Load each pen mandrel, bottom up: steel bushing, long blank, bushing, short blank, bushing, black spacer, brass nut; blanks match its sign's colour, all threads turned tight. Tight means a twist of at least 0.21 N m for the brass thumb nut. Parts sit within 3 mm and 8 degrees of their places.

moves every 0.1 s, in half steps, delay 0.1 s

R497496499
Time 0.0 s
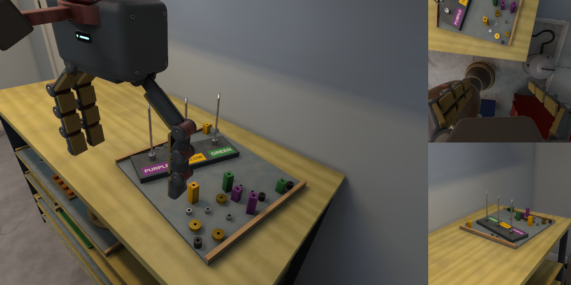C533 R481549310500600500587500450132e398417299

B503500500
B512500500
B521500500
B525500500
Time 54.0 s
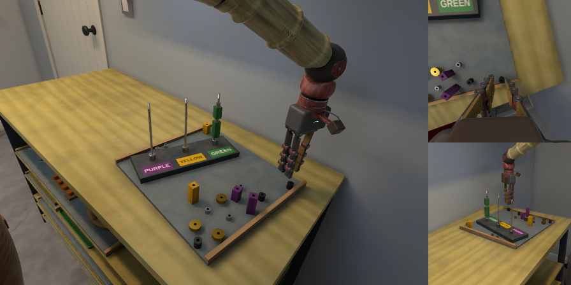C533 R563603388500600500587500550027e473494347

hold
R497500499
R497494502500500500500
R496496500
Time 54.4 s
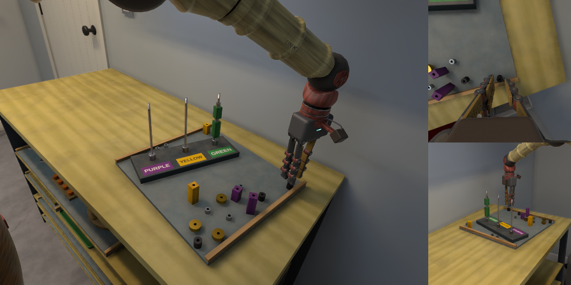C533 R564606387500600500586500551027e474497347

hold
hold
hold
hold
hold
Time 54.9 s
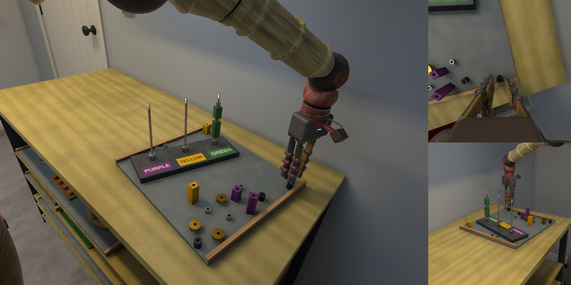C533 R564606387500600500586500551027e475498347

hold
R496504500
R496514500499502498500
R495522498
R496522497500500500485
R496516497
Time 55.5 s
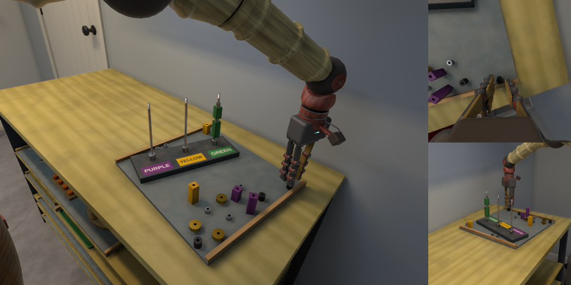C533 R564609387500600500587500550027e475499347

R497508499
hold
R495498498
hold
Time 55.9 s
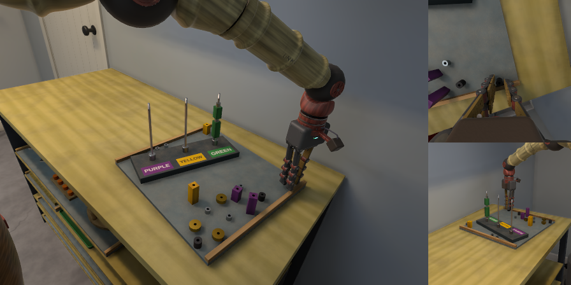C533 R564612387500600500586500550019e475502347

hold
hold
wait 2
R494476501
R487452505
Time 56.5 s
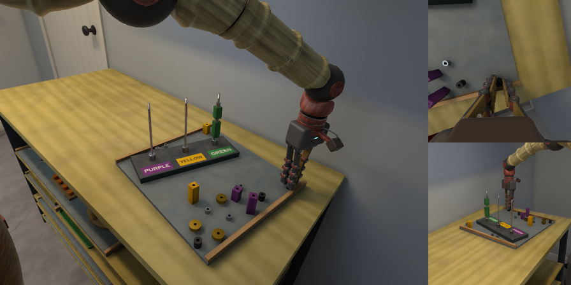C533 R564612387500600500586500550015e475502347

R470424521
R452412533
R438410546
R431414550500500500500
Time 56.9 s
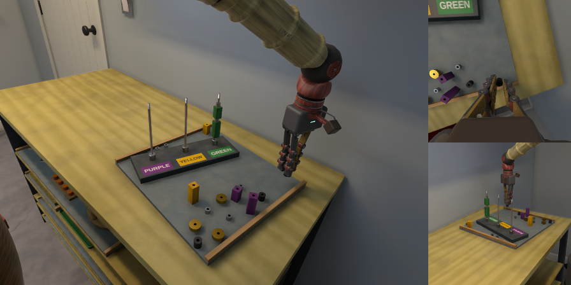C533 R559600391501600500587499550015e471489349

R429420553
R429420553
R431420552
R428420551
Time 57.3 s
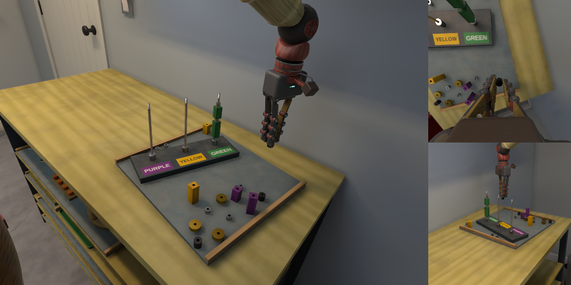C533 R546584401501600500586499550015e461473352

R428420551
R429420553
R431426552
R431438552
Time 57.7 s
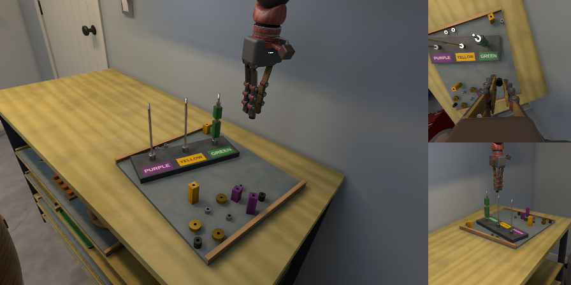C533 R532569412501600500587499550015e451460355

R430456550
R430472550
R436488545
R450498537
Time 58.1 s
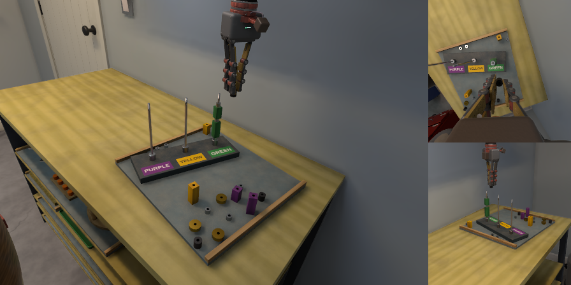C533 R518560422501600500587499550015e442453359

R465502524
R478502514
R489500504
hold
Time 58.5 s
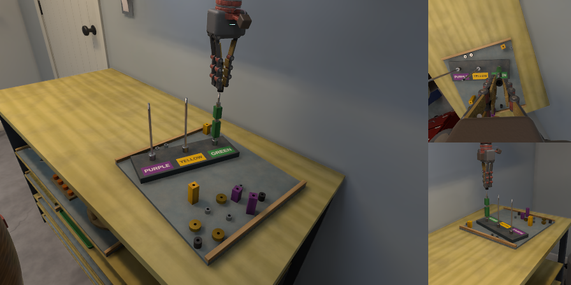C533 R510560428501600500587499550015e438452361

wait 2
R497496499
hold
R498496501
hold
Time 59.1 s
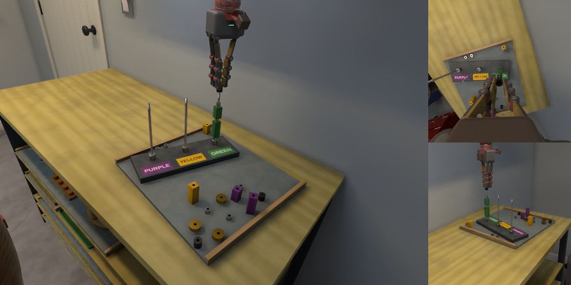C533 R510561428501600500587499550015e438452361

R499498498
hold
hold
hold
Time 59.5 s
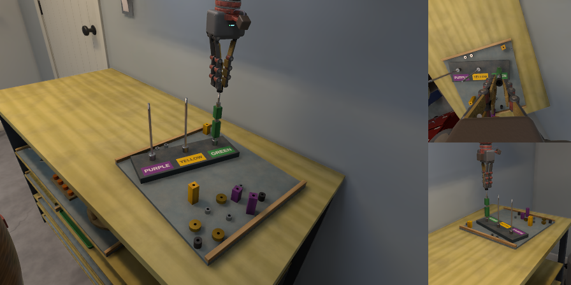C533 R510561429501600500587499550015e438452361

hold
R496500497
R496504497
R496506497
R497506499
R497506499
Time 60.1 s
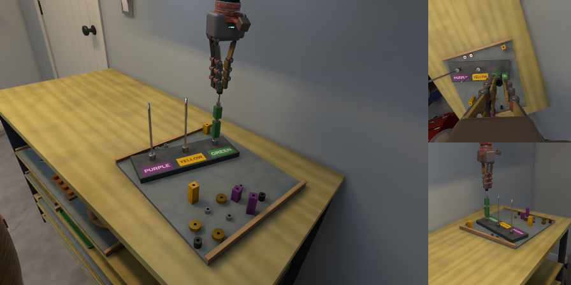C533 R510562428501600500587499550015e438453361

R497508499
R496506497
R496506497
R497506499
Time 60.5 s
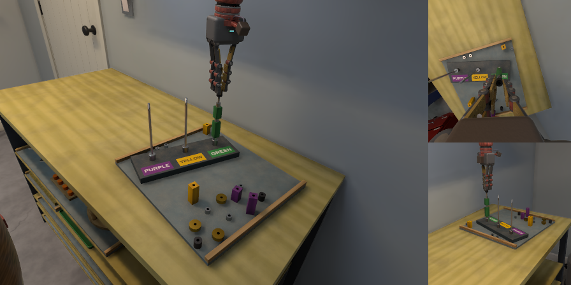C533 R510564428500600500587500550015e439453362

R497506499
R497506499
R497504499
hold
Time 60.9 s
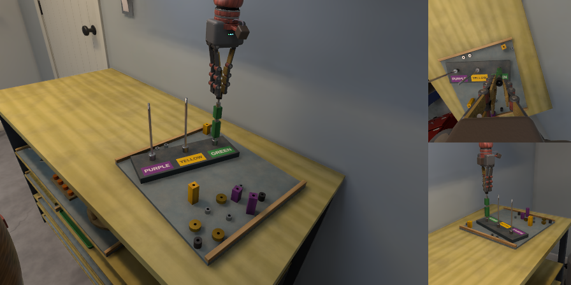C533 R510566428500600500587499550015e439454362

hold
R498502497
R498500497
R499500494
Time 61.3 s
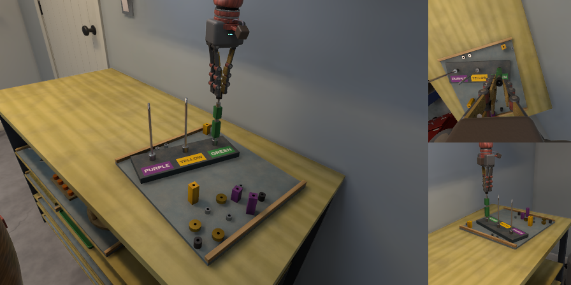C533 R510566428501600500587499550015e439454362

hold
hold
R499496494
hold
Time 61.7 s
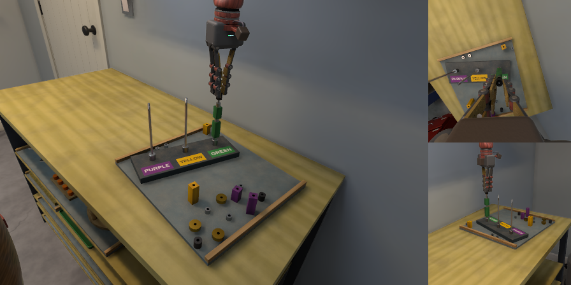C533 R510566428500600501586499550015e439454362

hold
R498504497
R496510497
R497514499
R497512499498500501511
